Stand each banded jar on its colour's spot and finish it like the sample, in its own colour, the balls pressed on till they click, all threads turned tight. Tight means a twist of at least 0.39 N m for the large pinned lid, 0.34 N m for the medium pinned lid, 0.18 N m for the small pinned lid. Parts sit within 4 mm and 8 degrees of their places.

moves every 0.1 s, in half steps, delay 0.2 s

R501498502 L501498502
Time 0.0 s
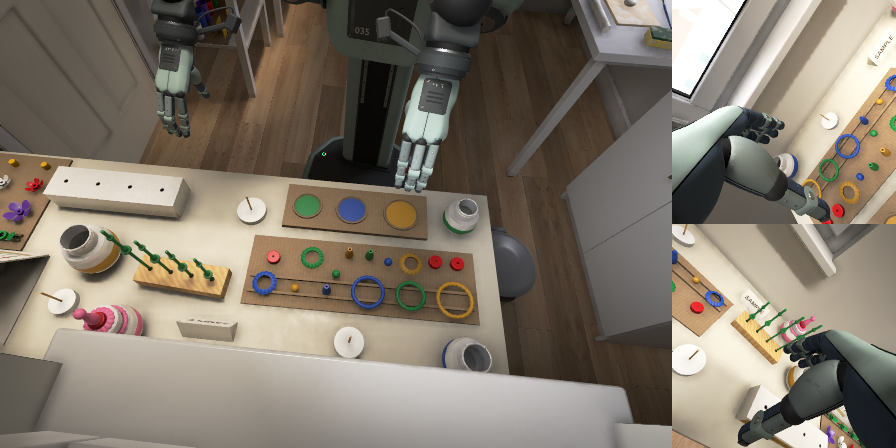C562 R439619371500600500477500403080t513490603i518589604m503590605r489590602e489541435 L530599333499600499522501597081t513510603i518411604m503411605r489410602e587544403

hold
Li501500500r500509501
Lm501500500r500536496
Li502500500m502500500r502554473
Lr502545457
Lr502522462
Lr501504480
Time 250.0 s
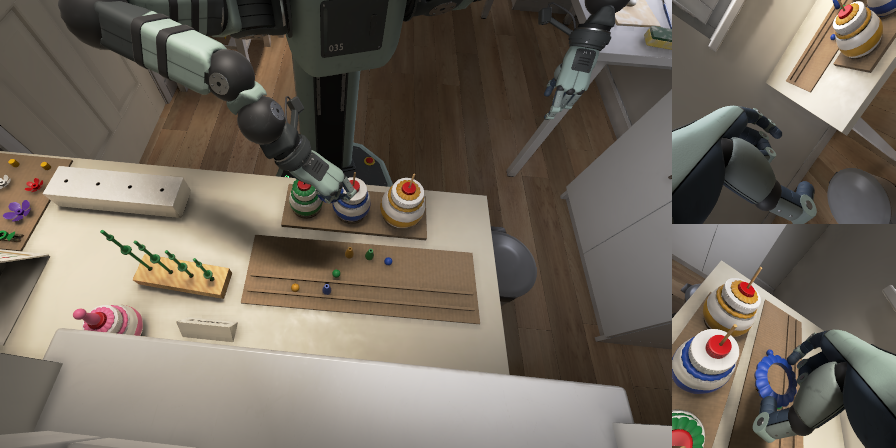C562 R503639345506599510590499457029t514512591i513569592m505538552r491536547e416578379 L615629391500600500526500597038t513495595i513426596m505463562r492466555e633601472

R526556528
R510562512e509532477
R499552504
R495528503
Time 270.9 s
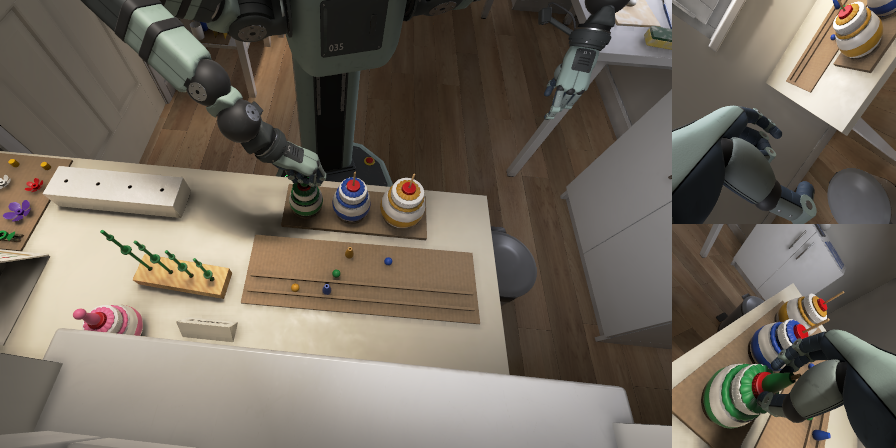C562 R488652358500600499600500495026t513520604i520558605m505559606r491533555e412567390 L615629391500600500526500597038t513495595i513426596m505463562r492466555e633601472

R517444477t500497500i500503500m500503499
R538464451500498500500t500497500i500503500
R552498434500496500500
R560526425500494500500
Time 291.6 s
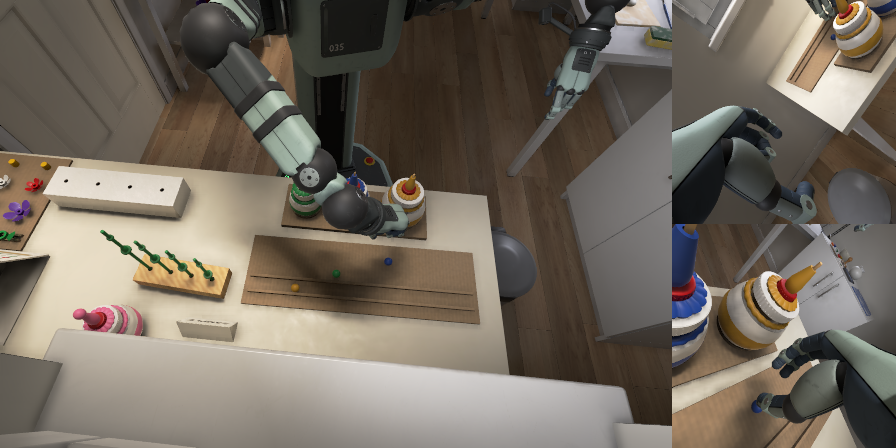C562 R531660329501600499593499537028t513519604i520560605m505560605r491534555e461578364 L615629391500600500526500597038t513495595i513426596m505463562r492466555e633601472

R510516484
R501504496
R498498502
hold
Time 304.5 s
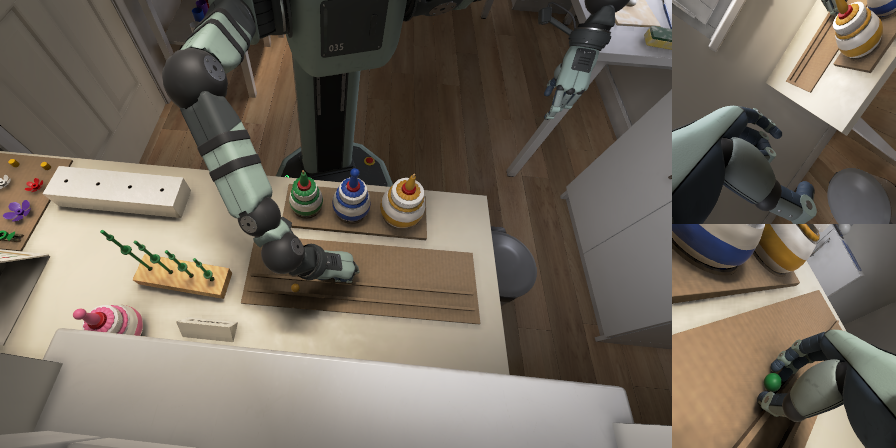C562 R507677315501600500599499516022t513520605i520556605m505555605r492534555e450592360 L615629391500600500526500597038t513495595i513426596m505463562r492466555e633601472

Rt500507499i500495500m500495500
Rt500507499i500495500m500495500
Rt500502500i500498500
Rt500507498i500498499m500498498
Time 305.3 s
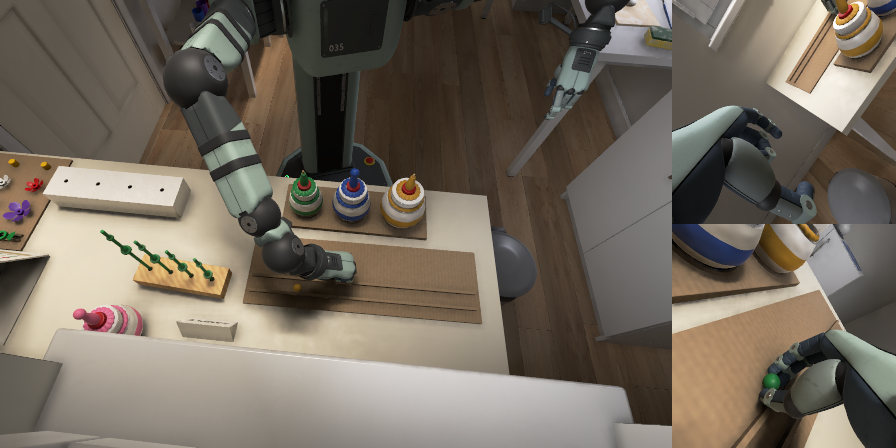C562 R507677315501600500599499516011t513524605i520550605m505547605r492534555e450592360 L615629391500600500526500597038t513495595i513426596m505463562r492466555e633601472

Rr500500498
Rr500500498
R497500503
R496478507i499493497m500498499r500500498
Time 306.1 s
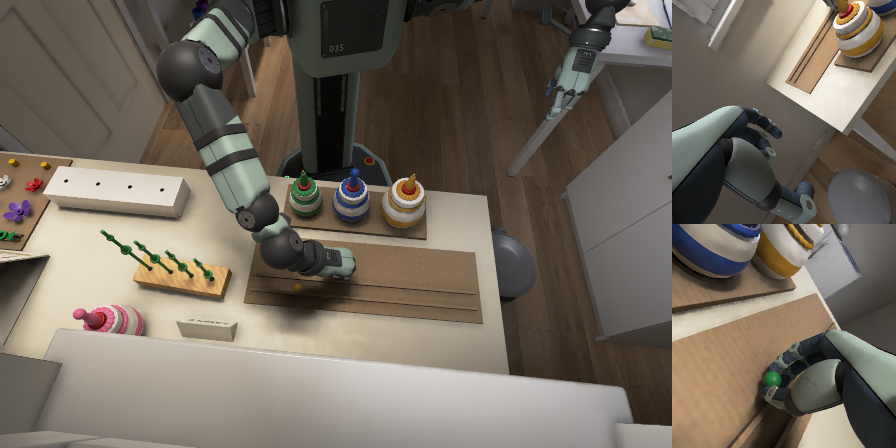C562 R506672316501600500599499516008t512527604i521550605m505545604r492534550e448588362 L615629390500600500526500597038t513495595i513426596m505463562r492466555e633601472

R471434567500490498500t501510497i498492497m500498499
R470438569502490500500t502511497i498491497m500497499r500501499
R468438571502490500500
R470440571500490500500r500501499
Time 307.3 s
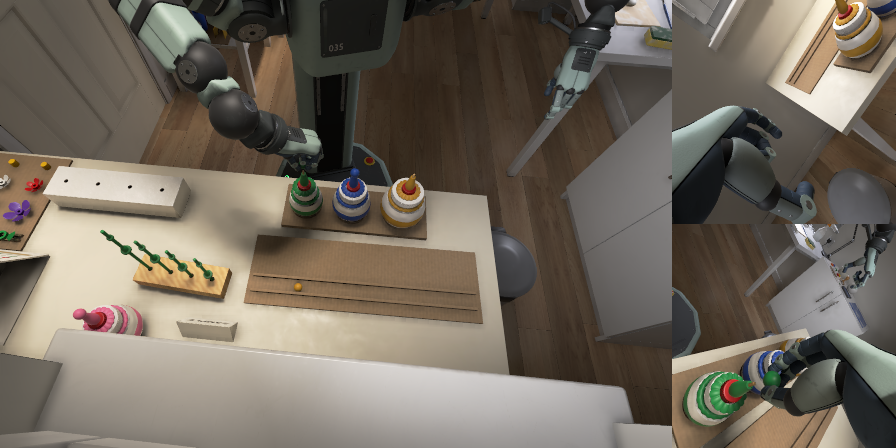C562 R489637358501600500593499535008t513527605i520551606m506545605r492536547e420558392 L615629391500600500526500597038t513495595i513426596m505463562r492466555e633601472

Rm500499500
Ri498492497m500499499
R500500502
R498512498
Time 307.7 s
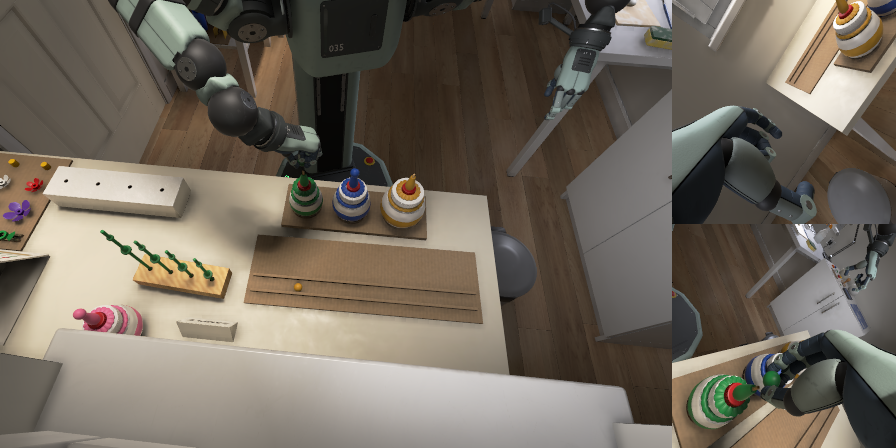C562 R488637358501600500593499536009t513527605i521550606m506546606r492536547e419558392 L615629391500600500526500597038t513495595i513426596m505463562r492466555e633601472

R499522496498500500500
R498520498
R498514500
R498512502
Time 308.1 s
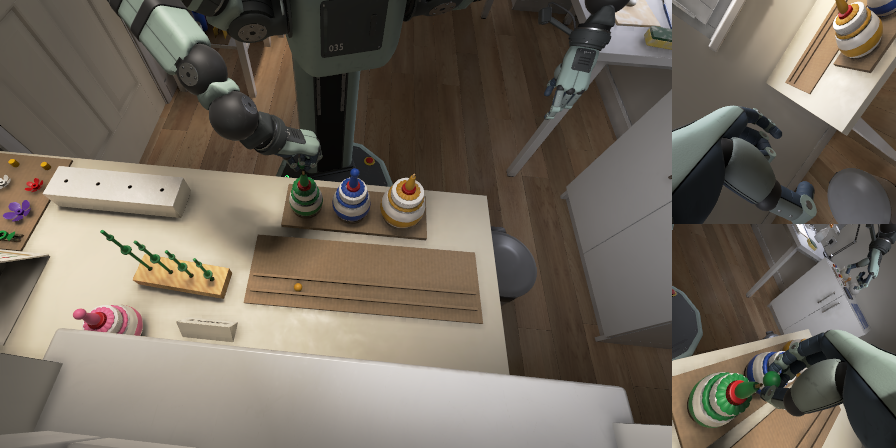C562 R488640358501600499593499536009t513527605i520550606m505546605r492536547e420559391 L615629391500600500526500597038t513495595i513426596m505463562r492466555e633601472

R497512503
hold
hold
R500500500
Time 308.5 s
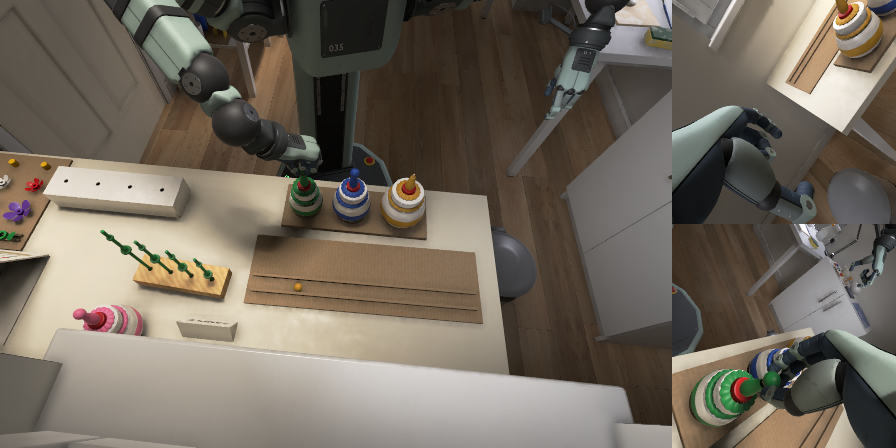C562 R488643358501600499593499536009t513527605i520550606m505546605r492536547e421560389 L615629391500600500526500597038t513495595i513426596m505463562r492466555e633601472

hold
hold
Rt501506498i499495498
Rt500501500i500499500
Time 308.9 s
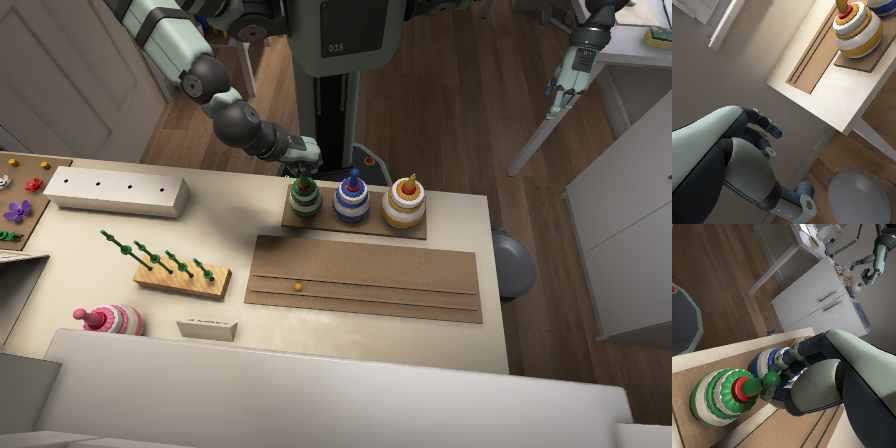C562 R489643358501600499593499536009t513527605i520550606m505546605r492536547e421560389 L615629391500600500526500597038t513495595i513426596m505463562r492466555e633601472

Rt500499500i500501500m500501500
hold
Rt500499500i500501500m500502500
Rt500499500m500502500
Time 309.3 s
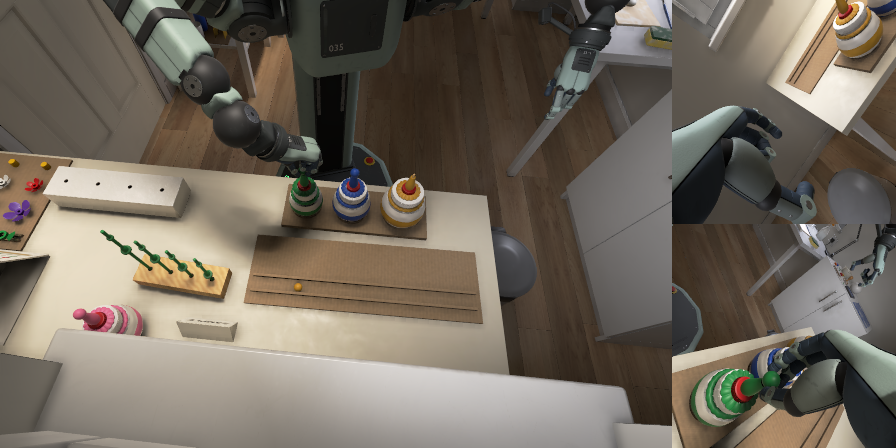C562 R489643358501600499593499536010t513526605i521551606m505545605r492536547e421560389 L615629391500600500526500597038t513495595i513426596m505463562r492466555e633601472

Rt500496500i500504500m500505500
Rt500495499i499505499m500510500r500499503
Rt500497500r500498505
Rt500499500i499502500r500498506
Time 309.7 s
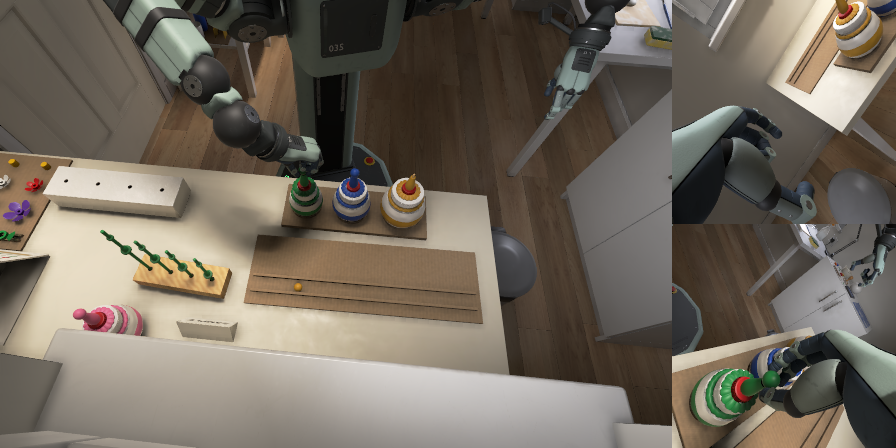C562 R489643358501600499593499536014t513524605i521553606m505548605r492536547e421560389 L615629391500600500526500597038t513495595i513426596m505463562r492466555e633601472

R497496503t500501500r500499505
R495484505r500500504
R495476505
R495484503
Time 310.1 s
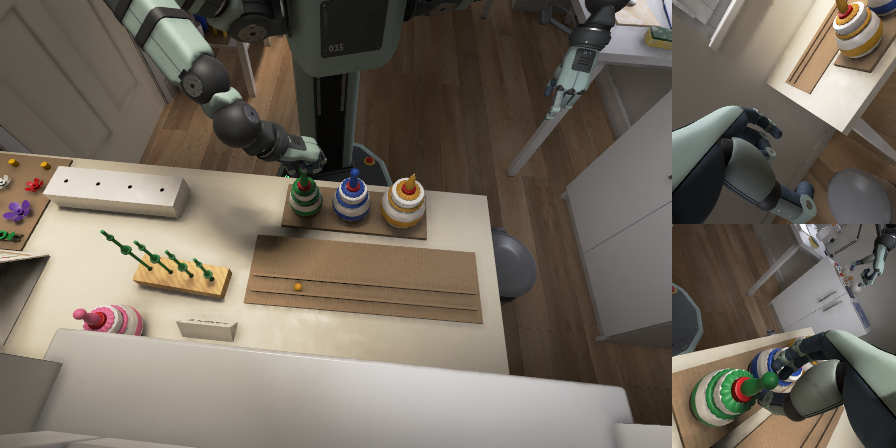C562 R488643358501600499593499536023t513521605i520557605m505557605r492534553e421560389 L615629391500600500526500597038t513495595i513426596m505463562r492466555e633601472

R498494502
hold
Rt500502500i500497499m500498500
Rt500505500i500494499m500496500
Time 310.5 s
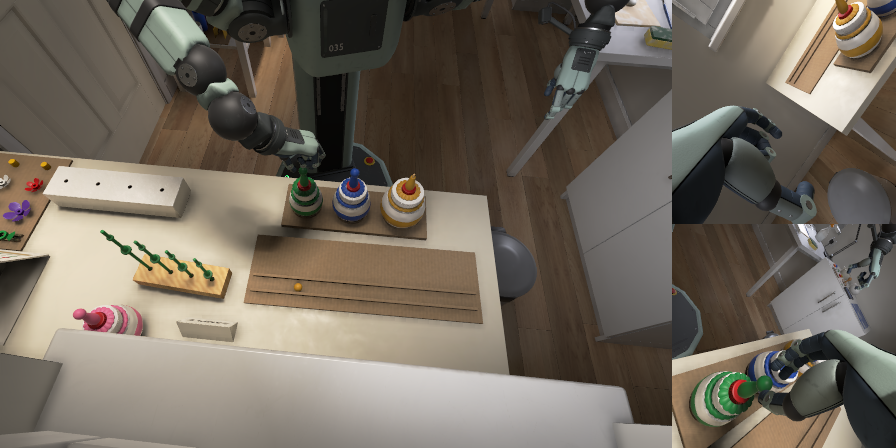C562 R488639358501600499593499536022t513522604i520557606m505557605r492534555e420559391 L615629391500600500526500597038t513495595i513426596m505463562r492466555e633601472

Ri500495500
Rt500504500i500496500m500496500
Rt500504500i500496500m500496500
Rt500504500i500495500m500496500
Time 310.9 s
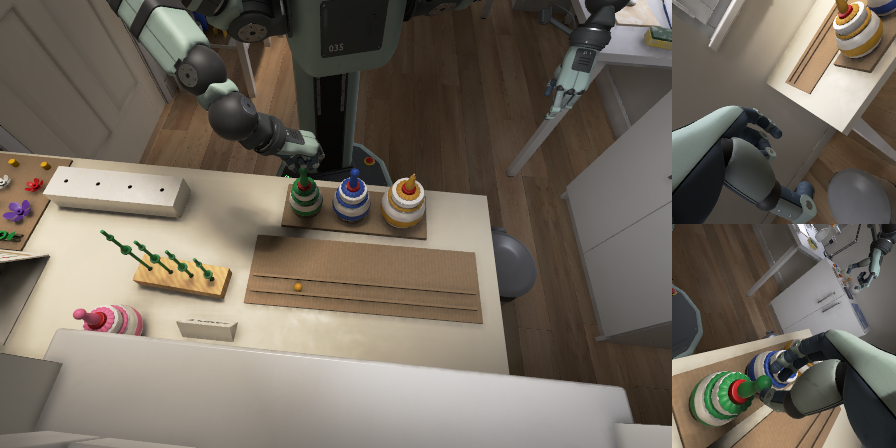C562 R488640358501600499593499536015t513525604i520552605m505554605r492534555e420559391 L615629391500600500526500597038t513495595i513426596m505463562r492466555e633601472

Rt500504500m500496500
Rt500505498i500498499m500498499
Rt500499500i500499500m500500501
Rt500501500m500499500
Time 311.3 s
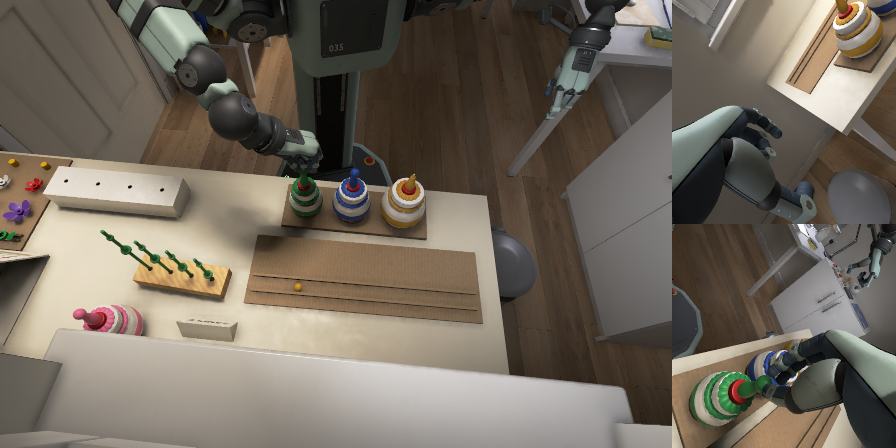C562 R488640358501600499593499536006t513530604i520548605m505549605r492534555e420559391 L615629391500600500526500597038t513495595i513426596m505463562r492466555e633601472

Rt501514495i499493498m499493497r500500499
Rt504530485i497485493m499485492r500500497
R498502502t500498501i500501501m500500501r500500501
R498506502t500495502i500501501m501503502r500500501
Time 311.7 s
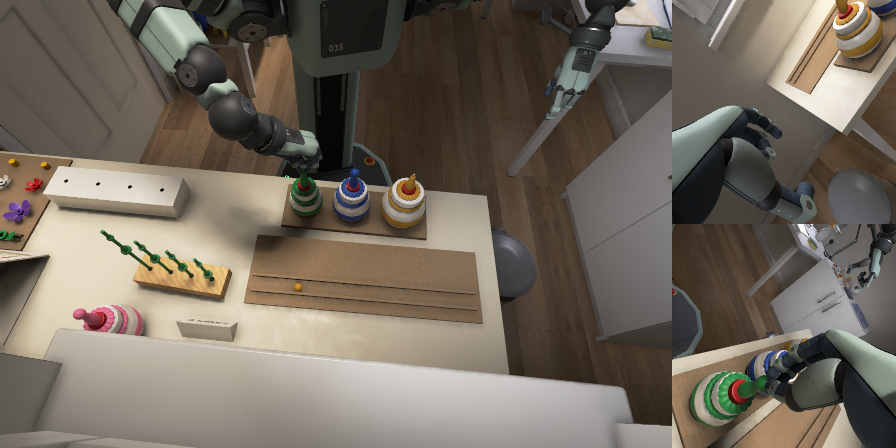C562 R488640358501600499593499536000t513537602i519544604m505545603r492534555e420559391 L615629391500600500526500597038t513495595i513426596m505463562r492466555e633601472

R500512502t500491504i500502501m501504503r500500502
R500514502
R497518503t499495502m500503502
R495522503t499495501i500501500m501504502
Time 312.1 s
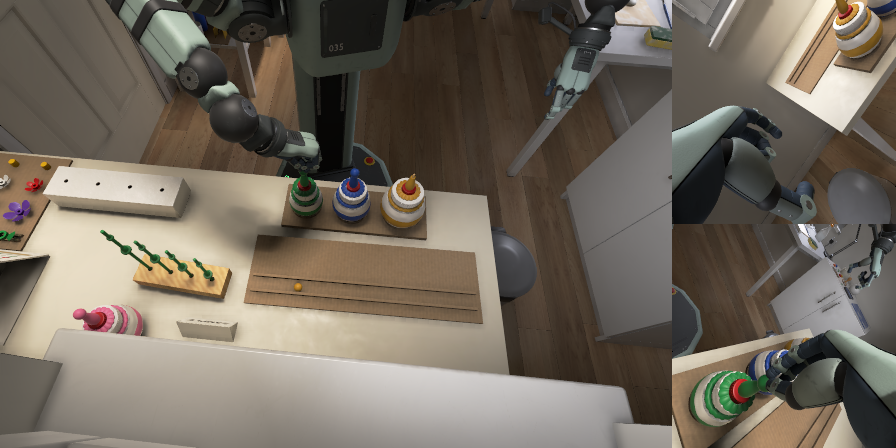C562 R488641358501600499593499536000t513536603i520546605m505544604r492534555e420559391 L615629391500600500526500597038t513495595i513426596m505463562r492466555e633601472

R496524501t499494501i500502500
Rm501505502
R495522503t499495501m501506503
R493522503t499494502m501507504
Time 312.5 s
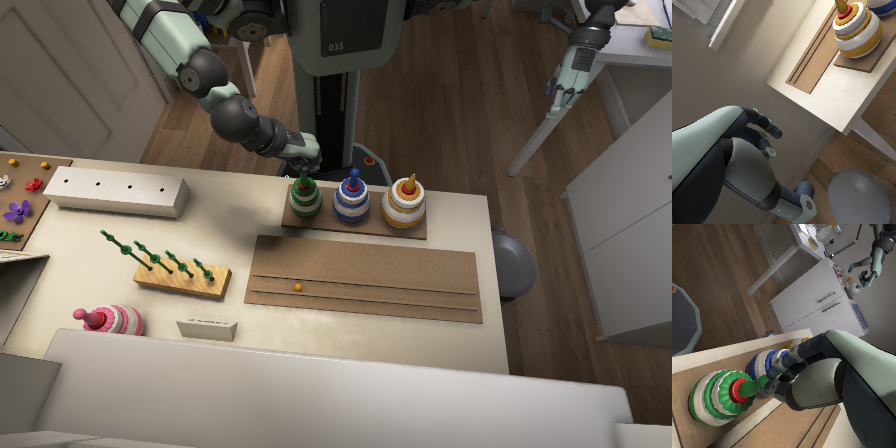C562 R488641358502600498593499537000t513533604i520546605m505543603r492534555e420559390 L615629391500600499526501597038t513495595i513426596m505463562r492466555e633601472

Rt500504499i500498500m500502502r500500499
R493518503r500500498
R493508503t501505498i500498499m500501501
R493496503t500503499i500499499
R495486503t500499500m500499500r500500501
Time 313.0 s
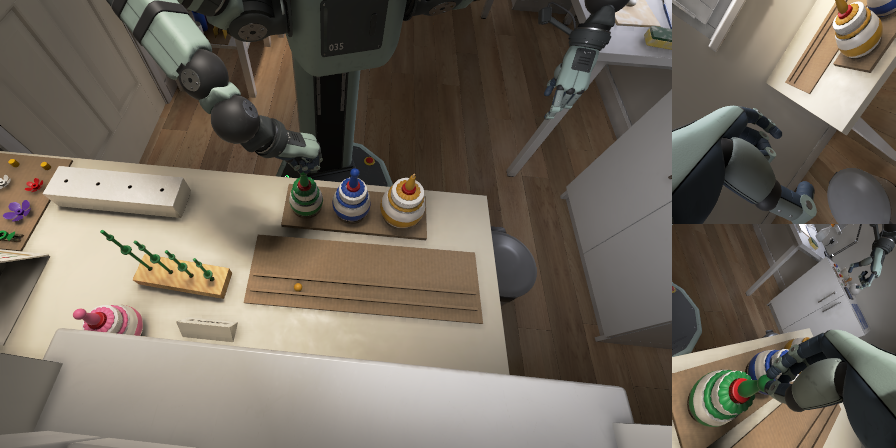C562 R488641358502600498593499537000t513534604i520546605m505543603r492534555e420559390 L615629391500600500526500597038t513495595i513426596m505463562r492466555e633601472

R497478495i499500500m500500499
R496478472500502500500t500495501i500504501m500503500
R494492445500504500500t500491501i500508501m500509501r500500501
R493520423500508500500t500488501i500511500m500512502
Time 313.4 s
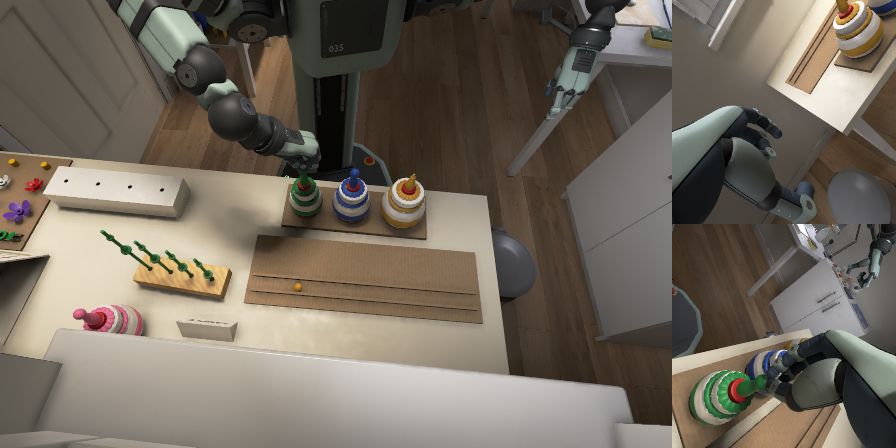C562 R488639357501600499593499536000t513534603i520545604m505544603r492534554e420558392 L615629391500600500526500597038t513495595i513426596m505463562r492466555e633601472

R493540410500512500500t500488501i500511500m500512502
R492550408498512500500m500508501
R491552410498512500500
R491554412498512502500m500502500
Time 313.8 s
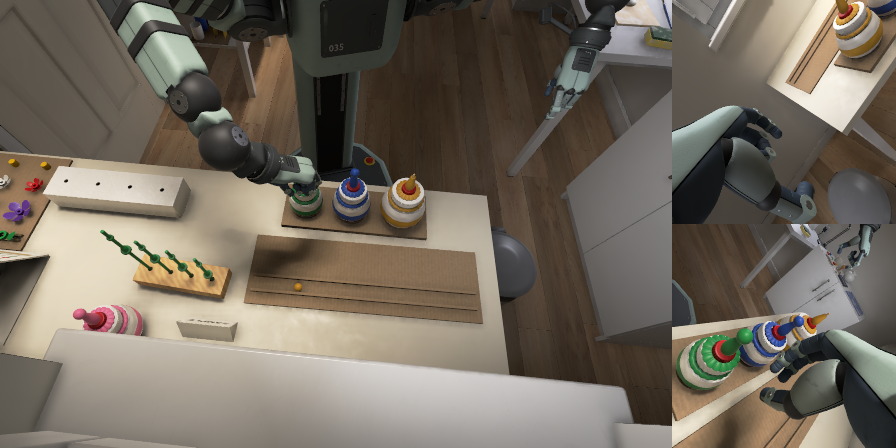C562 R487640344501600500595499532016t513525604i520554605m505553604r492534555e425562383 L615629391500600500526500597038t513495595i513426596m505463562r492466555e633601472

R492556414498512500500
R494560417498512500500
R492560425498510500500
R496552446498506500500
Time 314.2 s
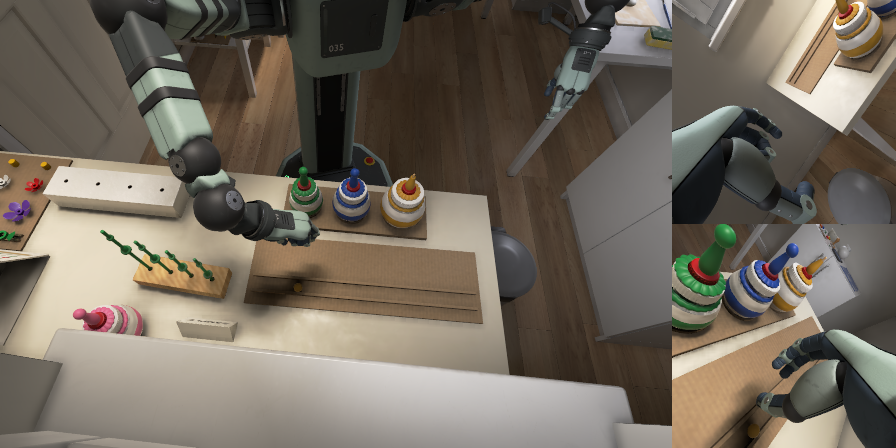C562 R486654321501600499598499522028t513519605i520560605m505559605r492534555e433574371 L615629391500600500526500597038t513495595i513426596m505463562r492466555e633601472

R497538469
R497518487
hold
R500498502
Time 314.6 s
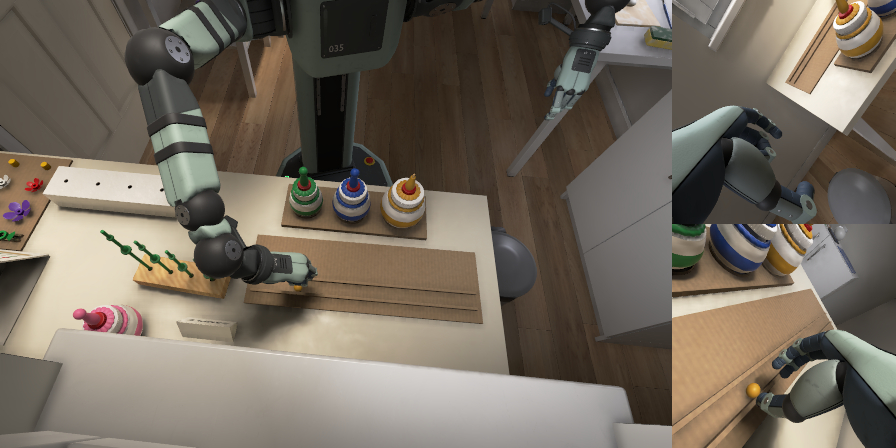C562 R485666308501600499599499517028t513519605i520560605m505560605r492534555e439587364 L615629390500600500526500597038t513495595i513426596m505463562r492466555e633602472

hold
R500504500500502500500
R506520501
R508534500
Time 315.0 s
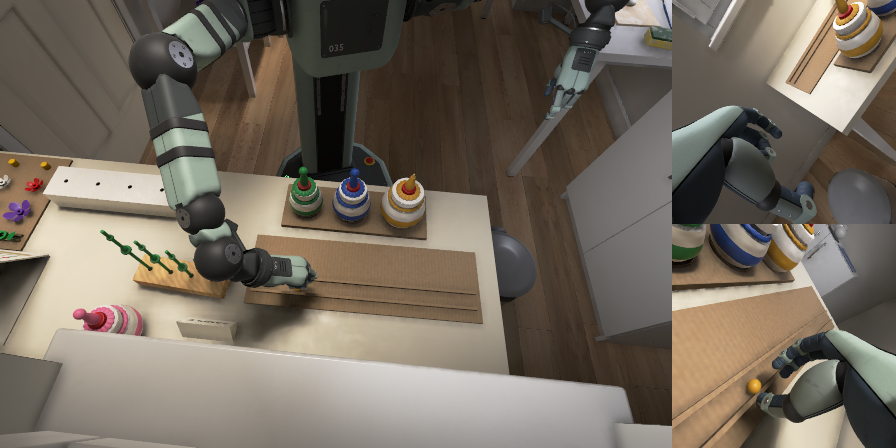C562 R485666307501600499599499517028t513519605i520560605m505560605r492534555e439588363 L615628391500600500526500597038t513495595i513426596m505463562r492466555e633602472

R506540501
R502536502
R498526502
R498518502
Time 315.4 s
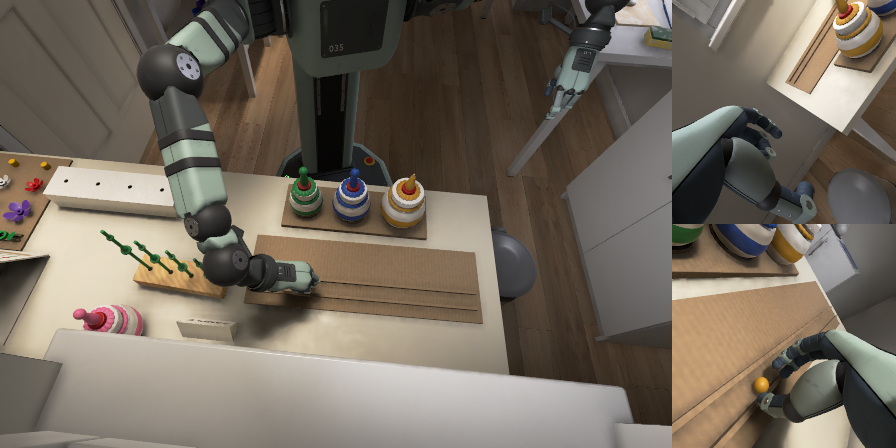C562 R486673307501600499599499516028t513519605i520560605m505560605r492534555e441592362 L615629391500600500526500597038t513495595i513426596m505463562r492466555e633602472

hold
Rt499503500i500498500m500498500
Rt500506500i500496500m500495500
R498512502502500498500i500496500
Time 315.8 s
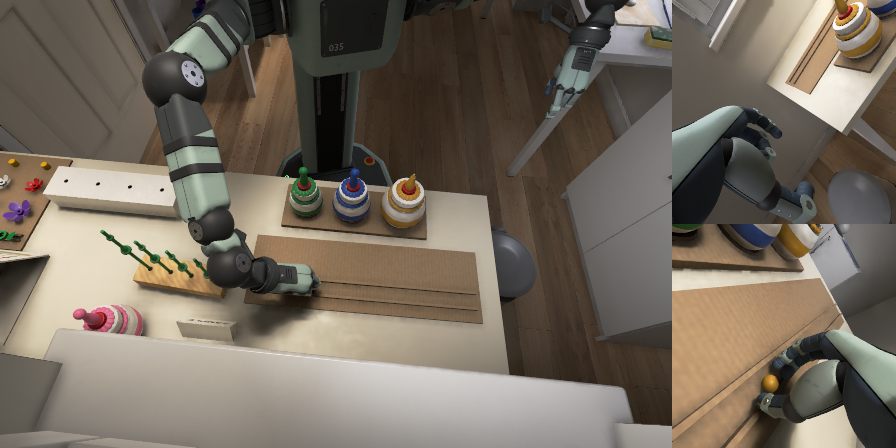C562 R486676307501600498599499516028t513519605i520560605m505560605r492534555e441595361 L615628391500600499526501597038t513495595i513426596m505463562r492466555e633601472

Ri500495500m500495500
Rt499506500i500495500m500495500
Ri500495500m500495500
Rt499507499i500495500m500495500
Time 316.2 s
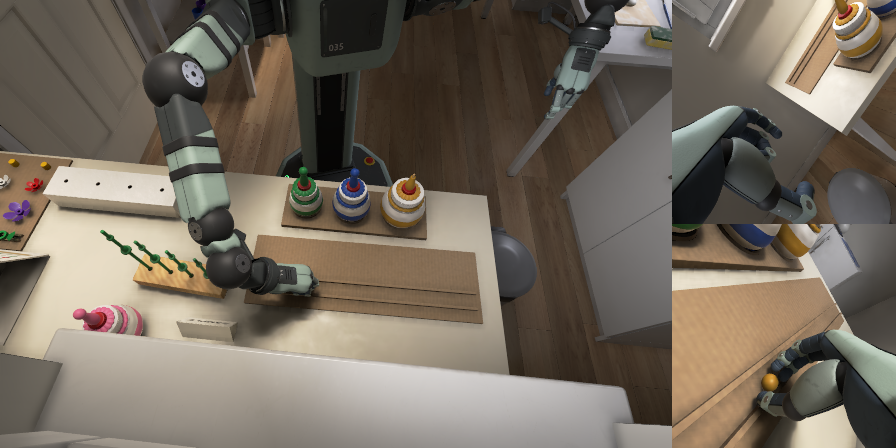C562 R486676307501600498599499516022t513520605i520556605m505555605r492534555e441595361 L615628391500600500526500597038t513495595i513426596m505463562r492466555e633601472

Rt499509499i500495500m500495500
Ri500495500m500495500
Ri500495500m500495500
Rt499510499i500494500m500495500
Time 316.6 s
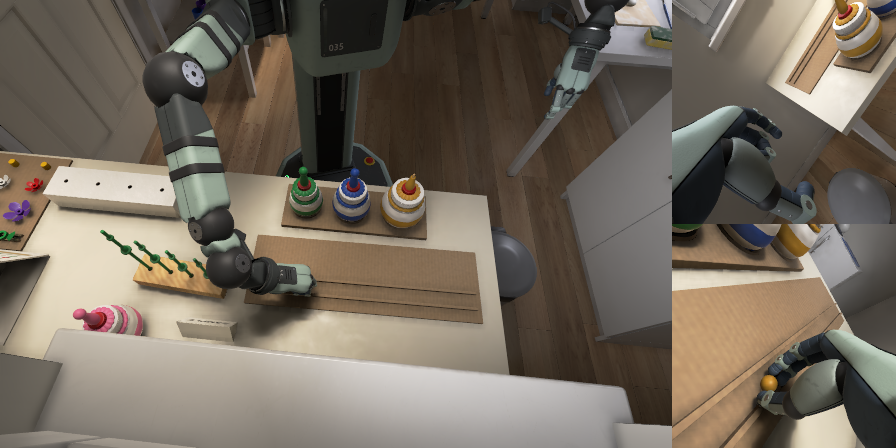C562 R486676307501600498599500516016t513521605i520550605m505549605r492534555e442595361 L615629391500600500526500597038t513495595i513426596m505463562r492466555e633601472

Rt499510499i500495500m500496500
R499514504t499511499i500500499m500499500
Rt499510498i499497499m500498499
Rt500515496i499496498m500497498r500500498
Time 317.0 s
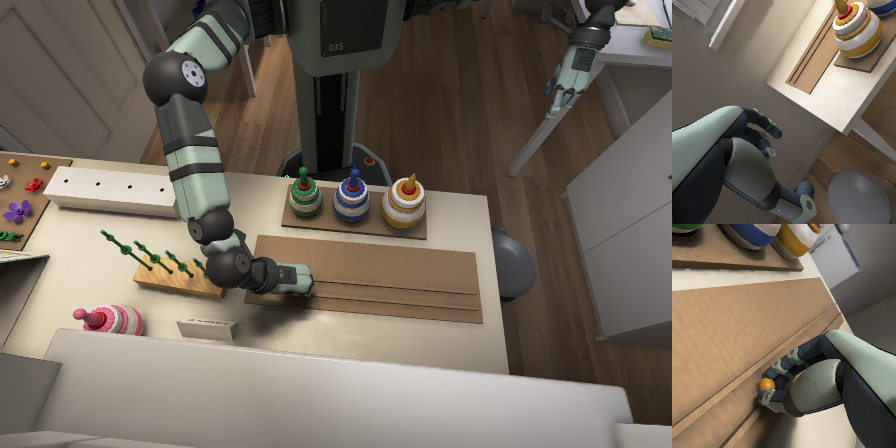C562 R486675307501600498599500516010t513521606i520545606m505544606r492534555e442595361 L615628391500600500526501597038t513495595i513426596m505463562r492466555e633601472

hold
Rt500516496i499494499m499495498r500500497
Rm499494498
Rr500500498
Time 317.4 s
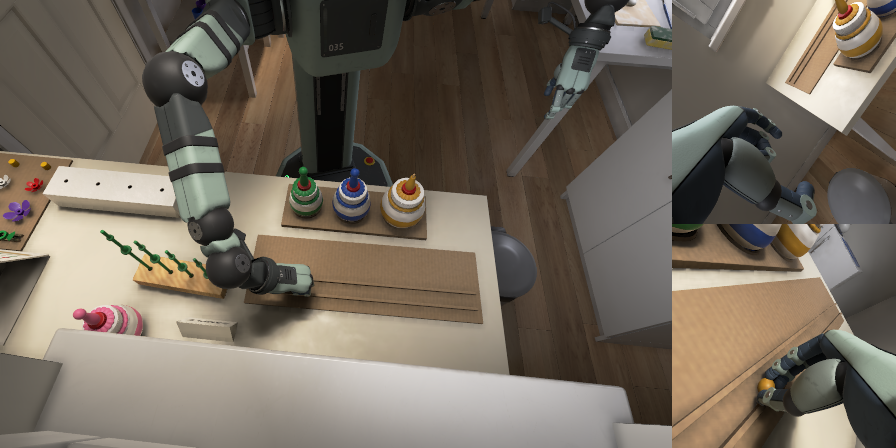C562 R486675307501600498599500516009t513522606i520544605m506544606r492534554e441595361 L615629391500600500526500597038t513495595i513426596m505463562r492466555e633601472

hold
hold
R498500500500500500500r500501499
hold
hold
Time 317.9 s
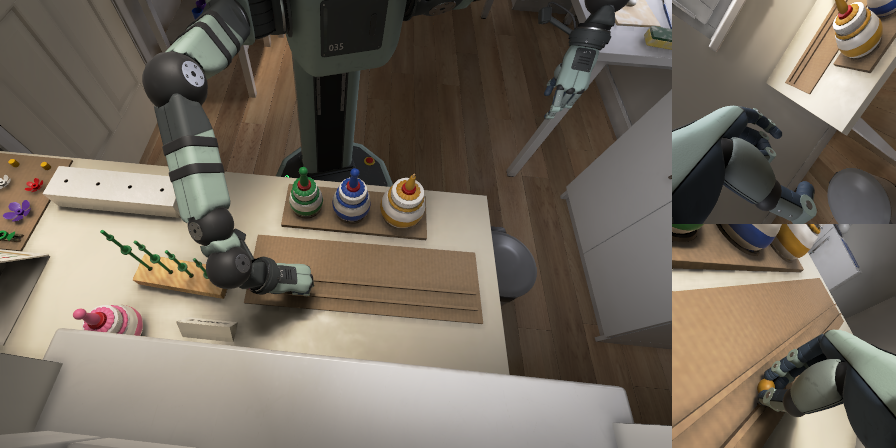C562 R486675307501600499599499516008t513522606i520543606m505543606r492534551e441595361 L615628391500600500526501597038t513495595i513426596m505463562r492466555e633601472

hold
hold
R498498502
hold
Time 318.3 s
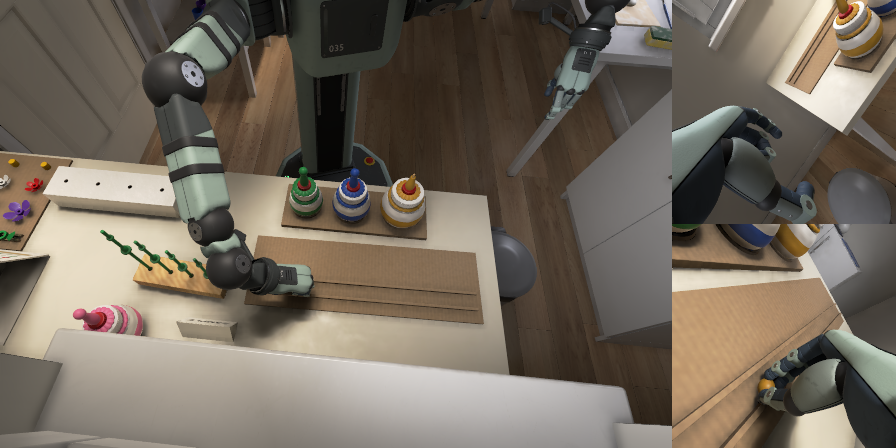C562 R486675307501600498599500516007t513523606i521543606m505544607r492535551e441594361 L615629391500600500526500597038t513495595i513426596m505463562r492466555e633601472

Rt502514497m500493496
hold
Rt501509498i499497499m500495497
Rt500502500i500499500m499499500
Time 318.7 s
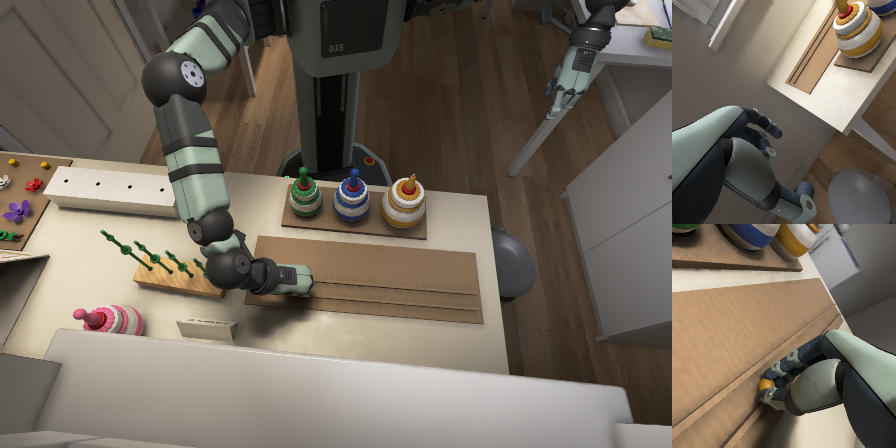C562 R486675307501600499599499516007t513524606i521543606m505544607r492535551e441594361 L615629391500600500526500597038t513495595i513426596m505463562r492466555e633601472

R500500502t500499500i500501500m499500500
Rm499501500
Rt500499500
Rt500500499i500504501m500502500
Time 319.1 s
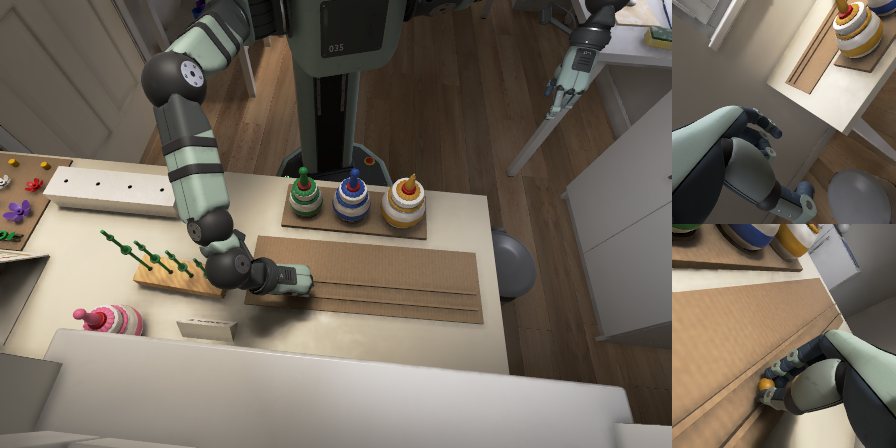C562 R486675307501600499599499516009t513523606i521544606m505544607r492535551e441594361 L615629391500600500526500597038t513495595i513426596m505463562r492466555e633602472

Rt500497499i501508501m500504500
Rt500496498i500509498m500509499r500499502
Rt500494499i500516497m500512499r500499503
Ri500515499m500511499r500499504
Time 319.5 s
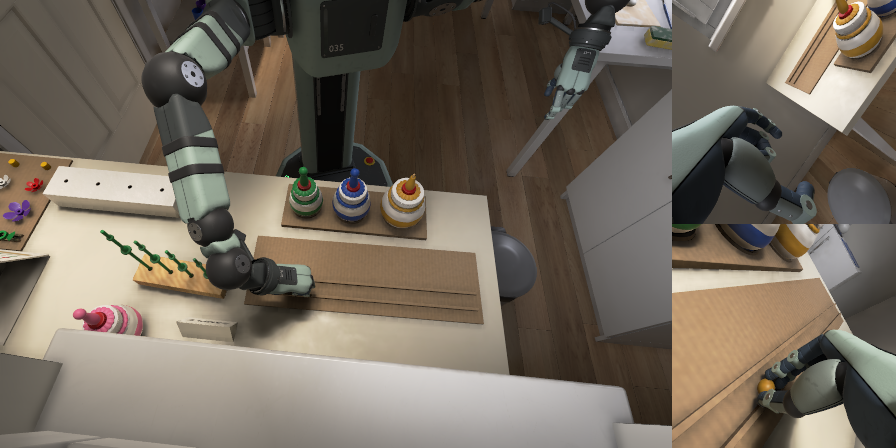C562 R486675307501600499599499516012t512521606i520545606m505546607r492535551e441594361 L615629391500600500526500597038t513495595i513426596m505463562r492466555e633602472

Rt500498500i500510500m501507499
Rt500501500i500503501
Rt500503500r500500501
hold
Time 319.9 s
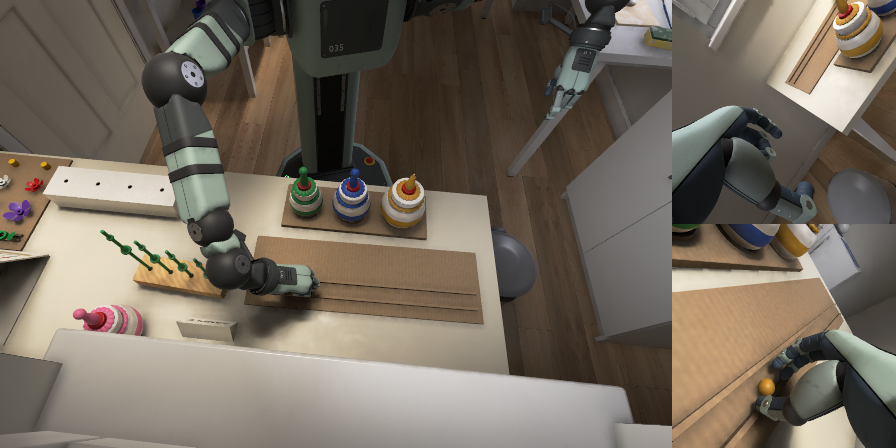C562 R486675307501600499599499516031t512515605i520560605m505559605r492534554e441594361 L615629391500600500526500597038t513495595i513426596m505463562r492466555e633602472

hold
Rt500501500
hold
hold
R499498504500500498500
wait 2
R499482504
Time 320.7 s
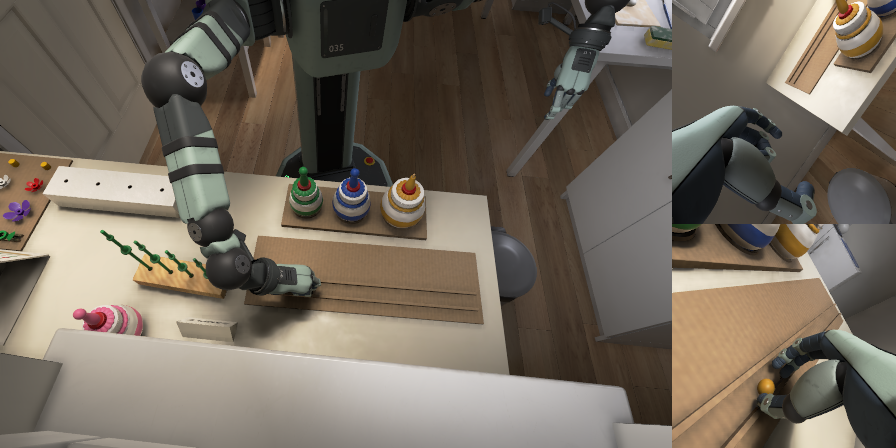C562 R486675307501600499599499516029t512518605i520560605m506560605r492534555e441594361 L615629391500600500526500597038t513495595i513426596m505463562r492466555e633602472

R499464506500502500500
R497456503500508500500
R500460502500514500500
R500476502
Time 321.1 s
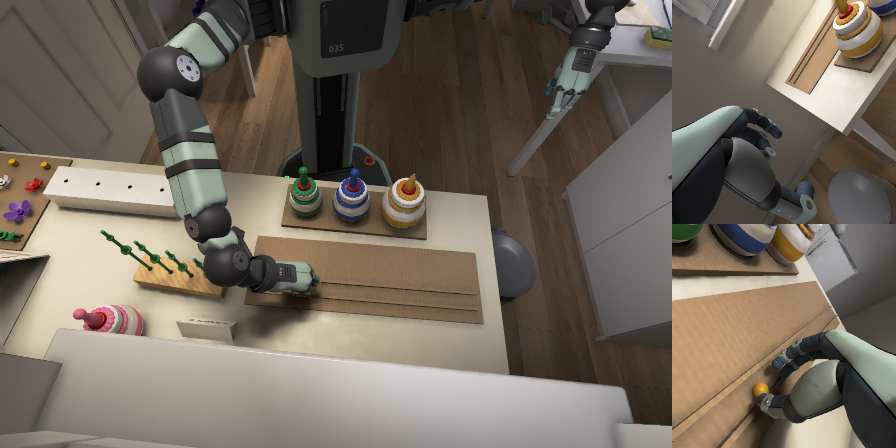C562 R486671307502600499599499515029t512518605i520560605m506560605r492534555e440591362 L615629391500600500526500597038t513495595i513426596m505463562r492466555e633602472

hold
hold
hold
hold
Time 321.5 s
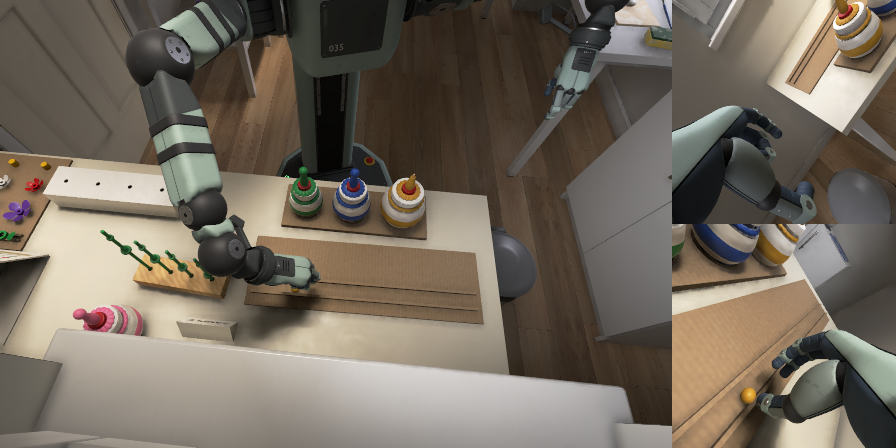C562 R486666307501600499600499509029t512518605i520560605m506560605r492534555e438587364 L615629391500600500526500597038t513495595i513426596m505463562r492466555e633602472

R492516500500492500500
R486534499502486500500
R490540500502490500500
R496538499
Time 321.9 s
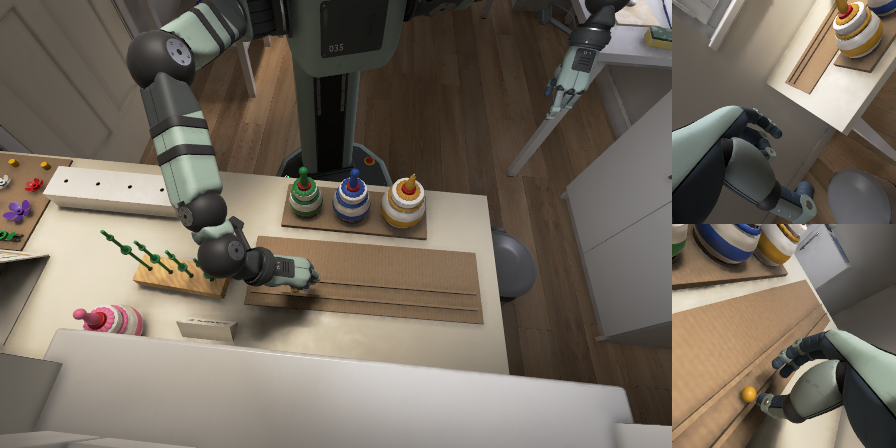C562 R486667307501600499599499511029t512518605i520560605m506560605r492534555e439588363 L615629391500600500526500597038t513495595i513426596m505463562r492466555e633602472

R500530502
R499520504
Rt500501500
R498512502t500502500i500498500m500499500
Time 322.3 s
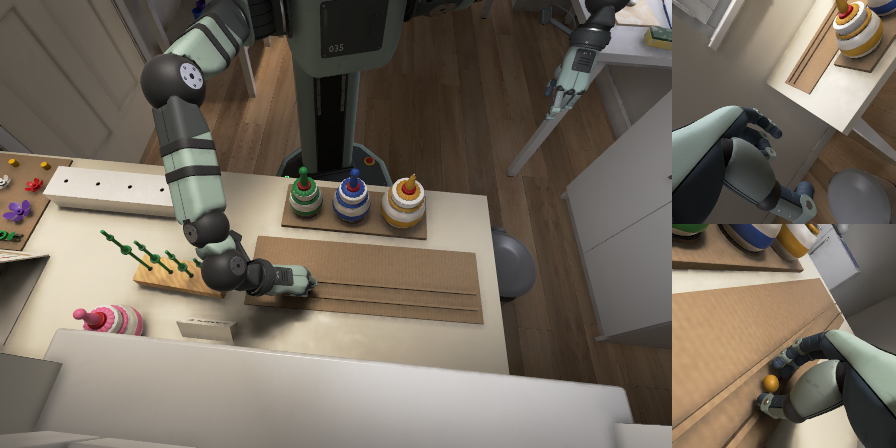C562 R485676307501600500599499516029t513518605i520560605m506560605r492534555e441595361 L615629391500600500526500597038t513495595i513426596m505463562r492466555e633602472

Rt501505500i500495500m500496500
Rt500505500i500495500
Ri500495500m500496500
Rt500505500i500495500m500496500
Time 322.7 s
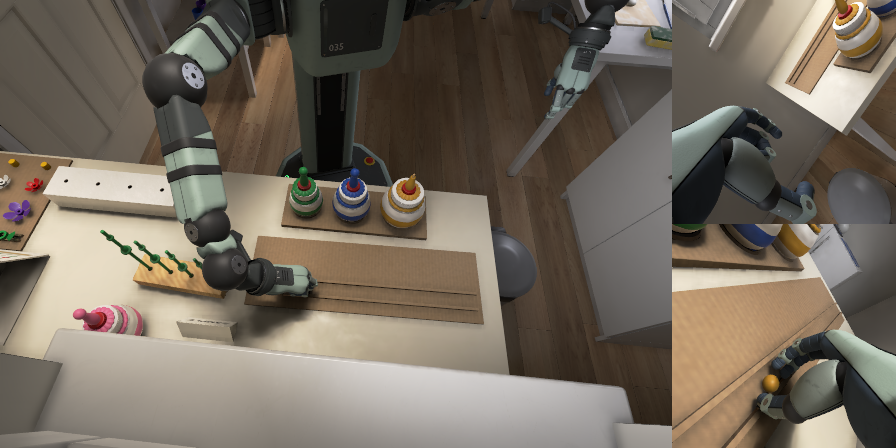C562 R485676307501600499599499516027t513518604i520558605m506559605r492534555e441595361 L615629391500600500526501597038t513495595i513426596m505463562r492466555e633601472

Rt500505500i500495500m500496500
Rt500506500i500494500m500495500
Rt500507500i500494500m500495500
Rt500508499i500494500m500495500
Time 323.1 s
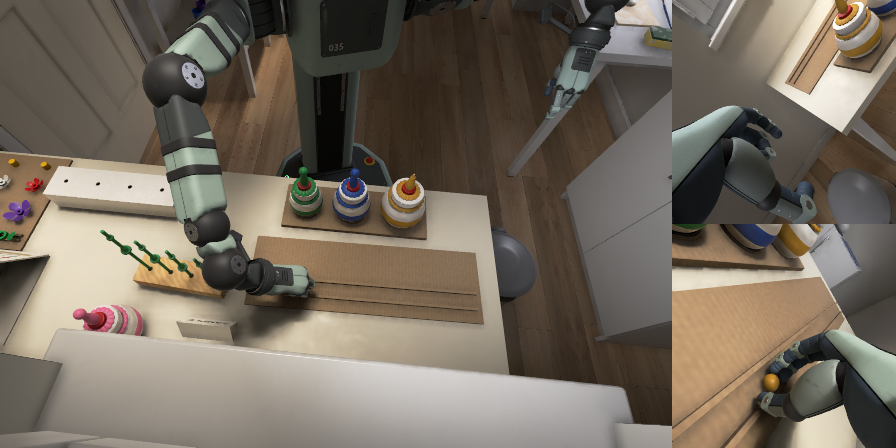C562 R484676307501600499599500515020t513520605i520552605m506554605r492534555e441595361 L615629391500600500526500597038t513495595i513426596m505463562r492466555e633601472

Rt499509499i500494500m500495500
Rt499509499i500495499m500495500
Rt499509499i499499499m500495500
Rt500507499i499499499m500497500
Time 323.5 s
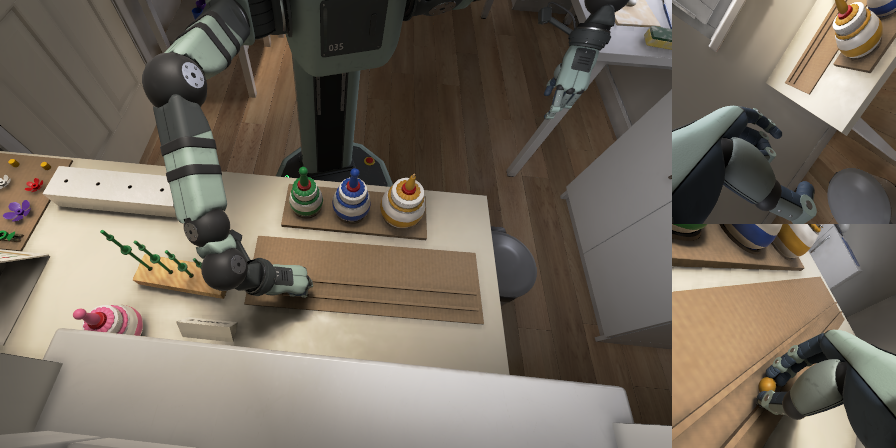C562 R484676306500600499599500515013t513520605i521546606m506548605r492534555e441595361 L615629391500600500526500597038t513495595i513426596m505463562r492466555e633601472

Rt500510498i499496499m500499499
Rt500513497i499495499m499499498r500500498
hold
Rt500514497i499495499m500498499r500500497
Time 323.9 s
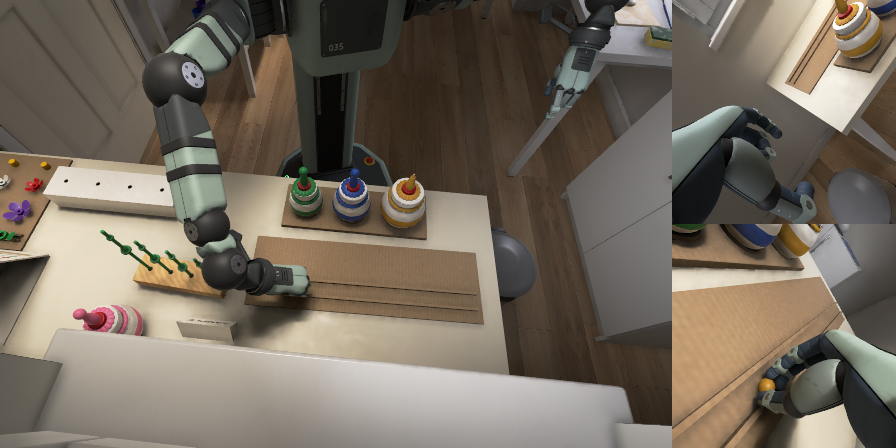C562 R484675307500600499599500515011t513521606i520544605m506544605r492534555e441595361 L615628391500600500526500597038t513495595i513426596m505463562r492466555e633601472

hold
Rr500500498
R498500500500500500500r500501498
hold
